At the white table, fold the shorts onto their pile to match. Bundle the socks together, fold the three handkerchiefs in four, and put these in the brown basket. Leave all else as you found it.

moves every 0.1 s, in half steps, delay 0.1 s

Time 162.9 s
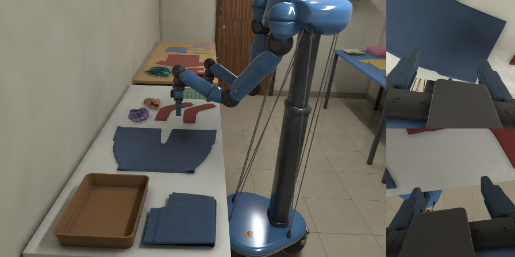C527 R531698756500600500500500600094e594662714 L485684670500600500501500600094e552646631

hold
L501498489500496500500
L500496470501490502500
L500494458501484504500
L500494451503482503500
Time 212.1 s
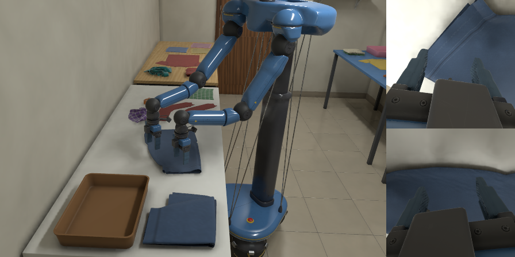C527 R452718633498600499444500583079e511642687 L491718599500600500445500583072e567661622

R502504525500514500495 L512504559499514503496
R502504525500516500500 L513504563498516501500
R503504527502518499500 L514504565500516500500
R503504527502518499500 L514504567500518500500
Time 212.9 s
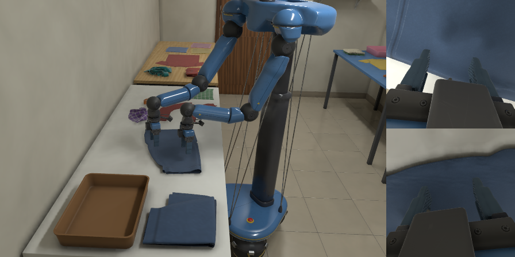C527 R452720645499600499467500594066e514650695 L497720628498600499468500595065e577666633

R503506527500518500500 L514506567500516500497
R503504527500516500500 L513504563500516500500
R502504525502516499496 L512504559500516500500
R501504523502514499500 L511504556500514500500
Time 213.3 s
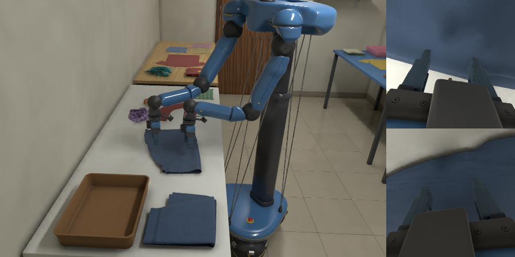C527 R453721651499600499479500598062e516654699 L499721642497600499480500598062e580668638

R501504521500514500500 L510504554501514502497
R501504521499514498500 L511502549501514502500
R502502518499512498496 L510502547500512500500
R501502516500510500500 L509502545500510500500
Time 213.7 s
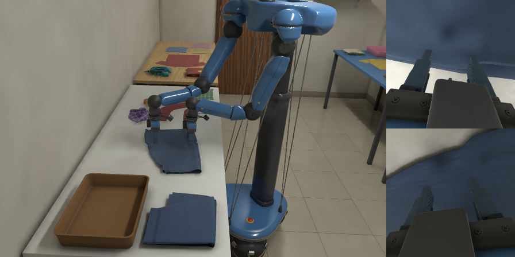C527 R453722655500600500490500600058e518656702 L502722654496600499490501600059e582668641

R501504516500510500500 L507502540500510500500
L504502524
R501498502500502500500
R500498500
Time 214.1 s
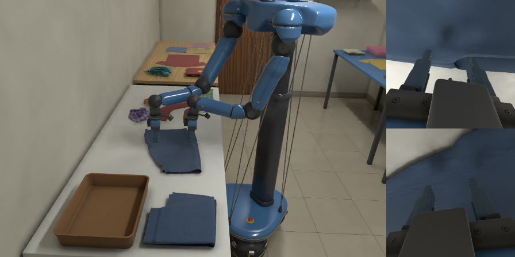C527 R453723658500600499496501600058e519657704 L503723661496600499496501600059e583668643

hold
hold
hold
R499500498
L499498498
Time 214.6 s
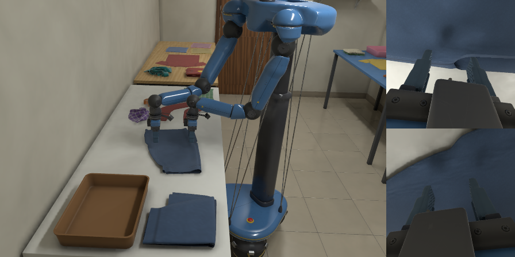C527 R453723658500600500496500600058e519657704 L503723660497600499496501600059e583668643

hold
hold
R500498500
hold
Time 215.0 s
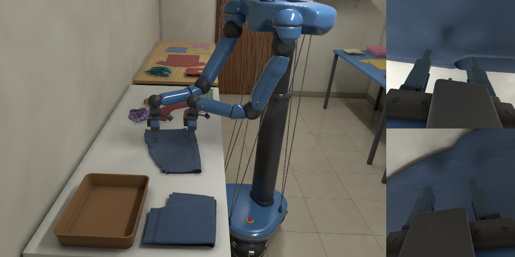C527 R453723658500600500496500600058e518657703 L503723660497600499496501600059e583668643

R500504500 L500504500
R500512500 L499512498
R502518499 L497520499501500497500
R502524499 L497524499
R501526497 L497526499
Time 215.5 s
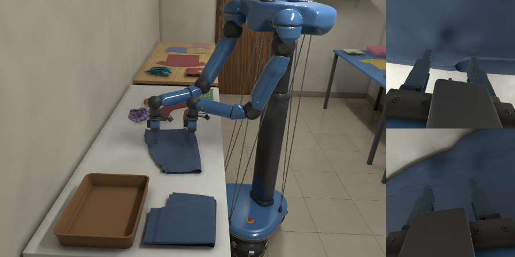C527 R453725658500600500496500600058e518657703 L502725660497600500496500600059e582668643

R502526499 L497526499499502498500
R502524499 L497524499
R502522499 L497520499501500497497
R502514499 L498514501501500497496
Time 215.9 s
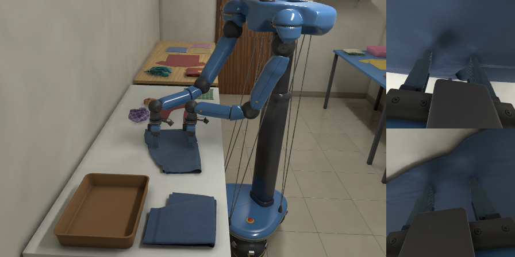C527 R453731657500600500496500600058e517656702 L502731660499600499496501600059e580667643

L498506501500500500509
L500502500500500500490
R500502500 L502502499500500500503
hold
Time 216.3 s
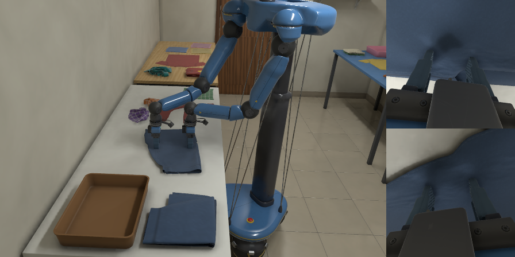C527 R454733657500600500496500600058e517656702 L501733660500600500496500600055e579667643

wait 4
R500502500
R500504500500500500493 L500504500500500500493
hold
hold
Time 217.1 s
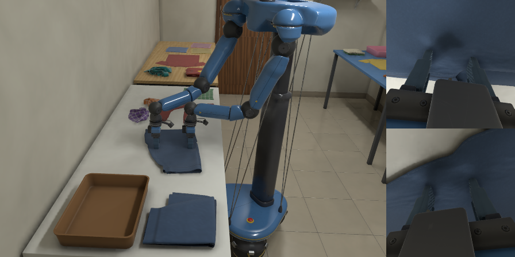C527 R454733657500600500496500600058e517656702 L501733660500600500496500600058e580667643

R500504500500500500504
L500504500
hold
R500504500500500500493 L500504500500500500494
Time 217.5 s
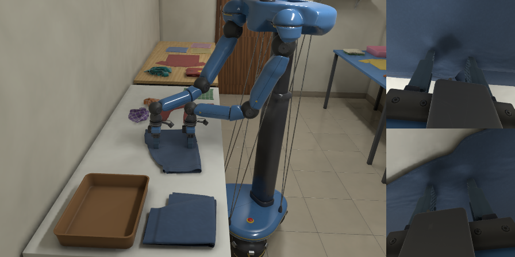C527 R454733657500600500496500600052e517656702 L501733660499600500496500600051e579667643

hold
hold
hold
R500504500500500500493 L500504500499500498493
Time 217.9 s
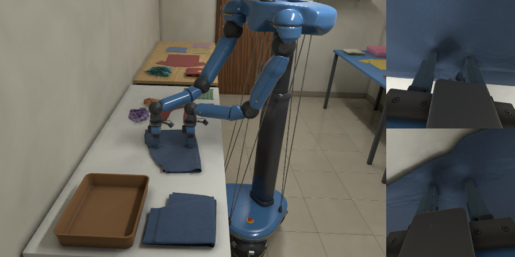C527 R454733657500600500496500600046e517656702 L501733660499600500496500600046e579667643

hold
hold
hold
R500504500499500498493 L502504499500500500493
hold
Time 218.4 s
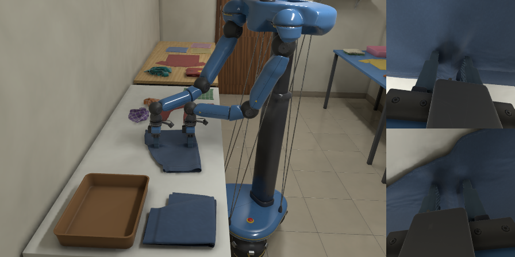C527 R454733657499600500496500600039e517656702 L501733660500600499496501600039e579667643

hold
hold
R500504500500500500493 L503504501502500499493
hold
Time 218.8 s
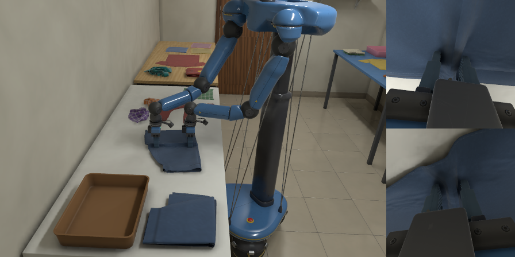C527 R454733657500600499496501600033e517656702 L501733660500600499496501600032e579667643

hold
R499504503500500500493 L502504499499500498493
hold
hold
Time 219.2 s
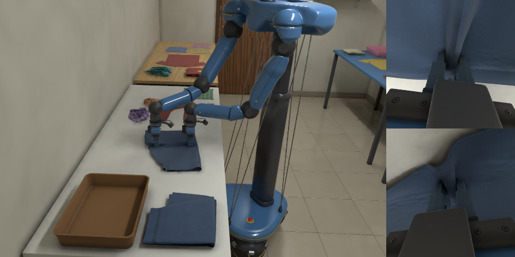C527 R454733657500600499496501600020e517656702 L501733660500600500496500600020e579667643

R500504500502500499492 L500504500500500500493
hold
hold
hold
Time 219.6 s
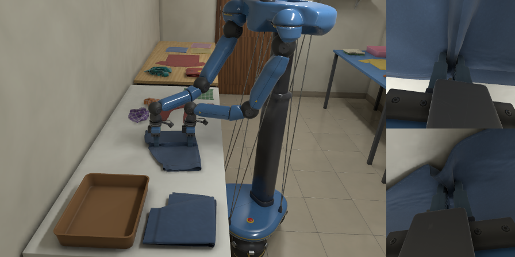C527 R454733657500600500496500600015e517655702 L501733660500600500496500600015e579667643

R501504502500500500494 L503504501500500500492
hold
R498504501 L502504499
hold
R500504500500500500495
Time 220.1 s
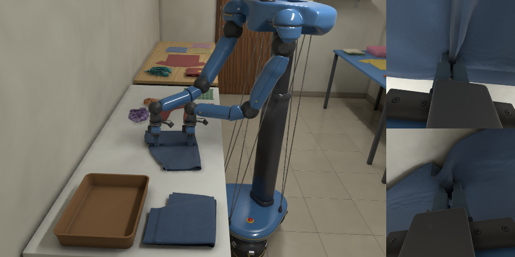C527 R454733657500600500496500600010e517655702 L501733660499600500496500600008e579667643

R500504500500500500495
hold
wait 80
R498496501501500502500 L502496499500500500500
R498488501 L502488499
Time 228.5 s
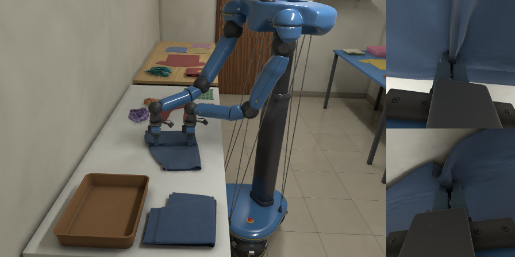C527 R454733657500600500496500600009e517655702 L501733660499600500496500600008e579667643

R500480500 L503480501501500502500
R500476500499500503500 L503476501499500504500
R500474500 L504474501499500504500
R500470500501500502500 L504472501499500504500
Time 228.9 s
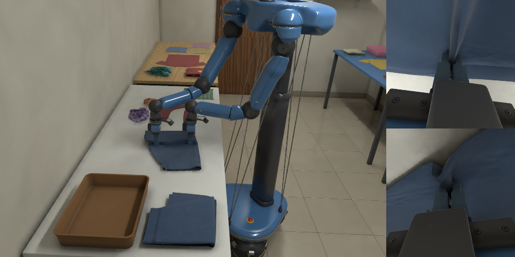C527 R454729657499600500496500600009e519657703 L501729660497600500496500600008e581668643

R500468500501500504500 L502470499499500504500
R500470500 L500470500499500504500
R498470501 L502470499
R500470500499500503500 L502470499501500504500
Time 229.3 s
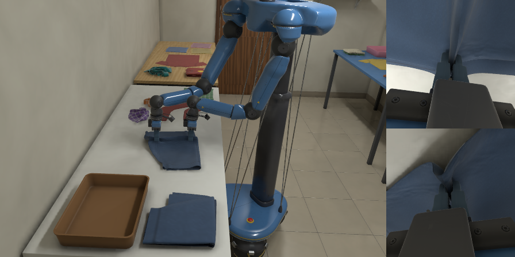C527 R454723657497600500496500600009e520658704 L502723660494600499496500600008e583668642

R500472500499500504500 L502472499499500504500
R500476500 L503476501499500503500
R500476500 L503478501501500502500
R498480501501500502500 L503480501501500504500
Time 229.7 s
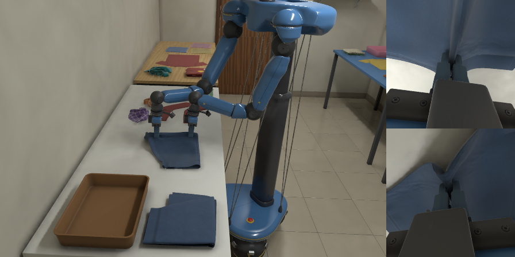C527 R454717657496600499496500600009e521659704 L502717660491600499496501600008e584669642

R497488499 L502488499
L500496500
hold
hold
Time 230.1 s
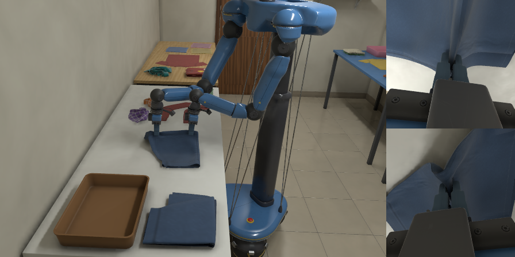C527 R454714657495600500496500600009e521659704 L502714660489599500496500600008e585669642

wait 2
R500490500e501492502 L503490501e500492500
R500476500e501478502 L503476501e500476500
R498462501e500464500 L500462500e498464501
R497450499e500460500 L500450500e498458501
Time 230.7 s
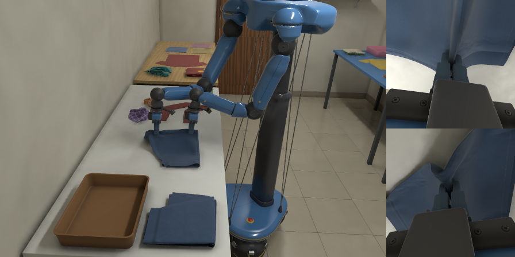C527 R454711657495600500496500600009e522657704 L502711660489599500496500600008e585667642

R499448498e500458500 L503448501e498458501
R499454498e500458500 L503456501e500458500
R498460501e500460500 L502460499e500458500
R498458501e500460500 L500458500e500460500
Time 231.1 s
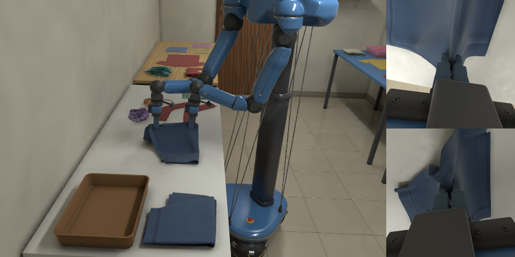C527 R454701657495600500496500600009e521647704 L502701660489599500496500600008e585657642

R499458498e500460500 L500460500e500460500
R499462498e500460500 L503462501e500460500
R500470500e500460500 L503470501e502460499
R498484501e501474502 L502484499e502474499
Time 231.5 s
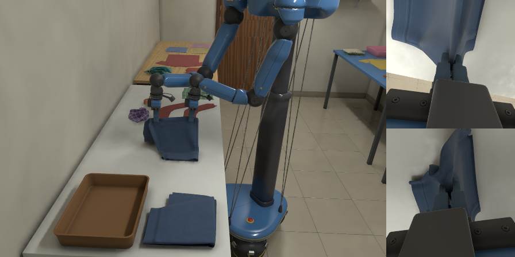C527 R454692657495600500496500600009e521638704 L502692660489599500496500600008e585649642

hold
hold
hold
hold
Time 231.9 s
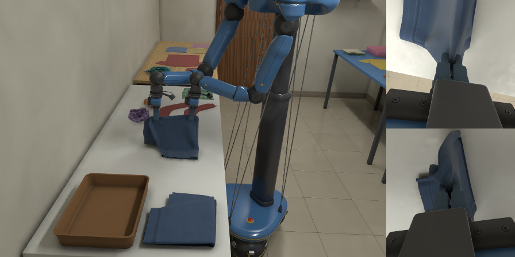C527 R454690657495600500496500600009e521635704 L502690660489599500496500600008e585645642

hold
L503498501
hold
R500496500 L502496499
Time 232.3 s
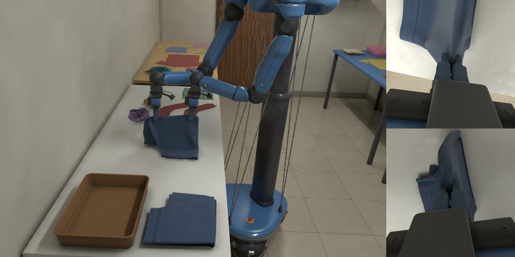C527 R454690657495600500496500600009e521635704 L502690660489599500496500600008e585645642

R497482499498504505500 L498484494498504501500
R495468498497508510500 L496470489497506503500
R493460498497508510500 L497462486498506505500
R496458499497508510500 L497462486496508506500
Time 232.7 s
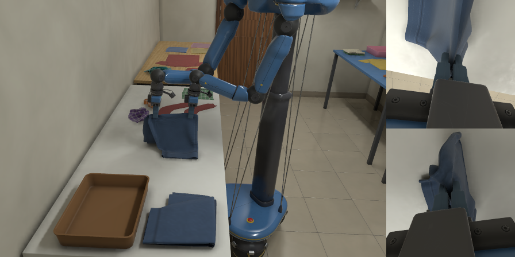C527 R453686657491600498499502600009e522636705 L501686658488599499499501600008e585645642

R494458500498508511500 L497462484496508506500
R494460500498508511500 L497460484498508505500
R492460501498510511500 L494462483498510505500
R492462501498512511500 L492462482496510506500
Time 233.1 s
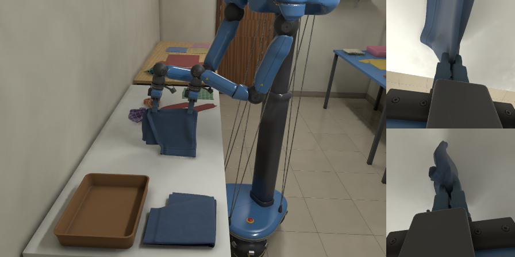C527 R452677657484599497505504600009e524637705 L500678654483599497505503600008e585645641

R492464501494514508500 L490464478494512506500
R492466501492516507500 L490466476493514504500
R492468503491520505500 L489468474492518503500
R493470504493522504500 L486470471492520503500
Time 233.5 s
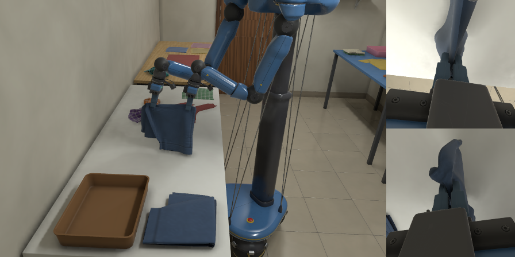C527 R451670657478597495516509598008e524637705 L498671649479598495515508599008e583645641

R493472504493522504500 L483472468491522503500
R492474503491522503500 L483474468491522503500
R493476504491522503500 L482474466491522503500
R493476504491522503500 L480472467489522504500
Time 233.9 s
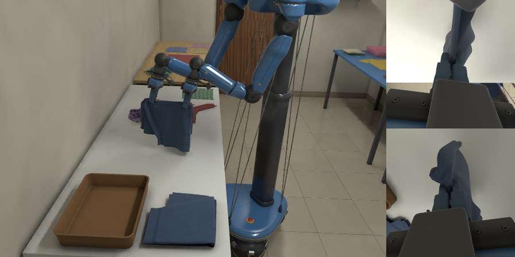C527 R449664658475596492532516594008e524637706 L494665642476597493531515594008e580644640

R495478504491524503500 L480474467489522504500
R495480504489524504500 L478478467491524503500
R497484503490524501500 L477482470491524503500
R498486505491524499500 L476486472492524501500
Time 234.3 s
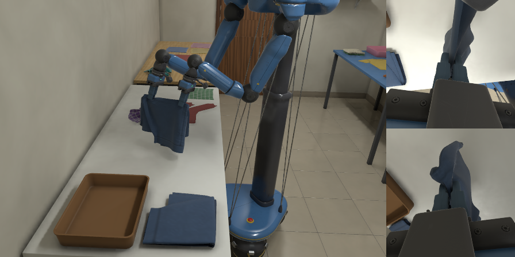C527 R448660658471595489547524585008e524637706 L489660635472595490547523586008e576642638

R499490504493522498500 L474490473491522499500
R499494504493522498500 L473490476490522497500
R501494502493522498500 L475492477492522496500
R501494504492522496500 L473494477493522498500
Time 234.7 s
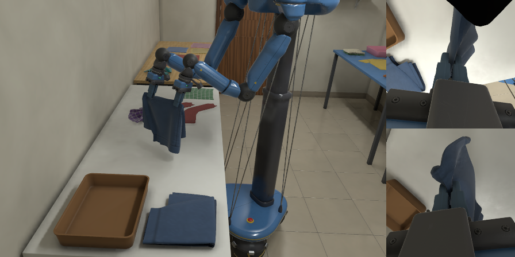C527 R447658659471595489561528574008e524637707 L483658629472595489561527574008e571640636

R501494504492520496500 L474496479493520498500
R501494504493520498500 L476494479493520498500
R503496501493518498500 L478494480493518498500
R503496501493518498500 L479494482493518498500
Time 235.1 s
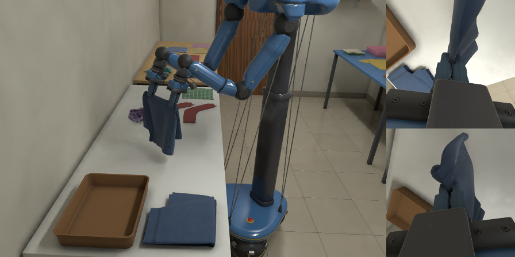C527 R447657660471595488573530562008e523637707 L477657624472595488573529562008e566638635

R501496504495518498500 L480496484493518498500
R501496504495516498500 L480496484493516498500
R501496502495514498500 L482496483493514498500
R503496501495514498500 L482496485495514498500
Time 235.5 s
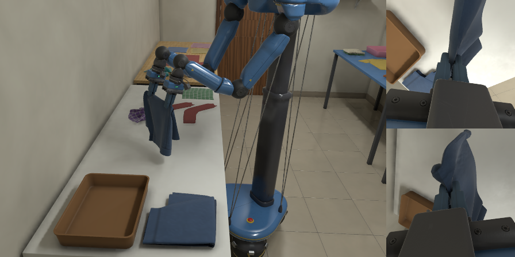C527 R447657660471595487580531551008e523637707 L472657620472595487581530551008e561635633

R501496502493516498500 L482496485495516498500
R501496502495514498500 L485496486496514499500
R501498502497508499500 L490496491496508501500
R501498502
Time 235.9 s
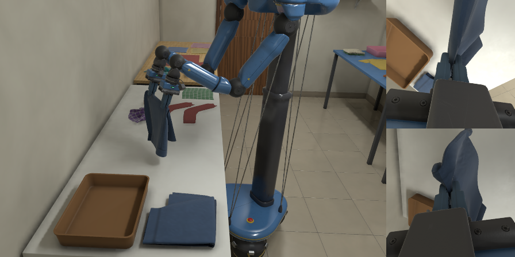C527 R447656660472595487586531541008e523637708 L468656617472595487586531541008e558633632

hold
hold
hold
hold
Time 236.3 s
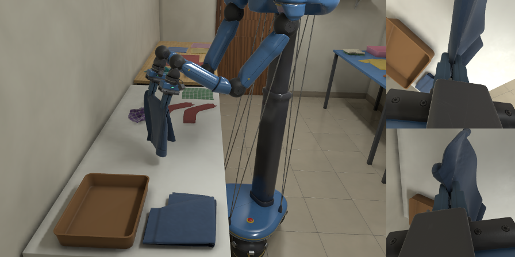C527 R448656660472595487586531541008e523637708 L468656617472595486586531541008e558633632

hold
hold
hold
hold
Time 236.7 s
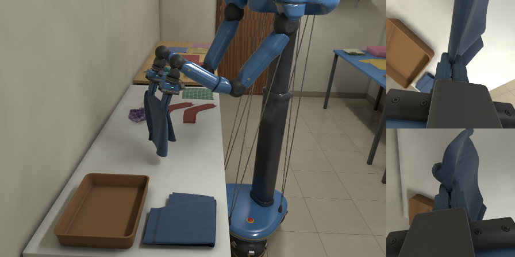C527 R447656660472595487586531541008e523637708 L468656617472595486586531541008e558633632

hold
hold
hold
hold
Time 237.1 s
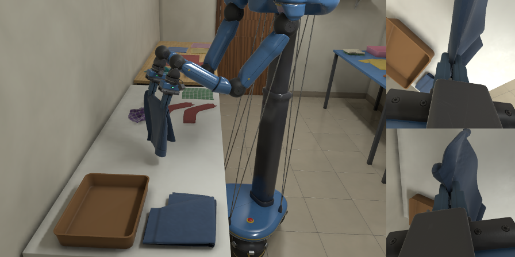C527 R447656661472595487586531541008e523637708 L468656617472595486586531541008e558633632

hold
hold
hold
hold
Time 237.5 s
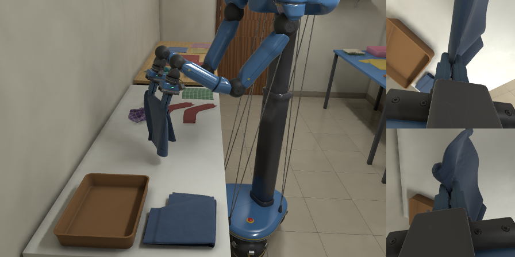C527 R447656660472595487586531541008e523637708 L468656617472595486586531541008e558633632

hold
hold
hold
hold
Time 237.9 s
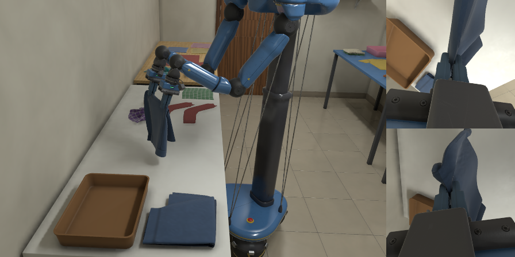C527 R447656660472595487586531541008e523637708 L468656617472595486586531541008e558633632

hold
hold
hold
hold
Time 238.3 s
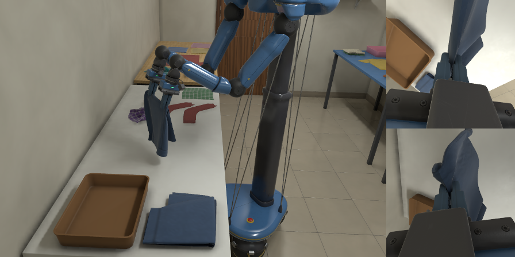C527 R447656660472595487586531541008e523637708 L468656617472595486586531541008e558633632

hold
hold
hold
hold
hold
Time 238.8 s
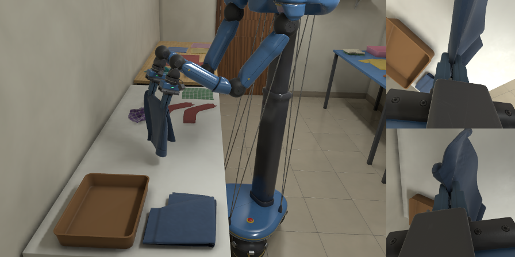C527 R447656660472595487586531541008e523637708 L468656617472595486586531541008e558633632

hold
hold
hold
B500502500
B501506498
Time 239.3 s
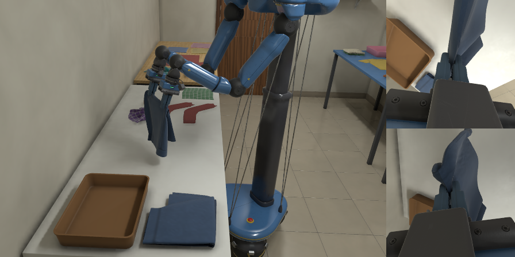C527 R447656660472595487586531541008e523637708 L468656617472595486586531541008e558633632

B501511496
L503498497 B501516495
B502521493
B503526491
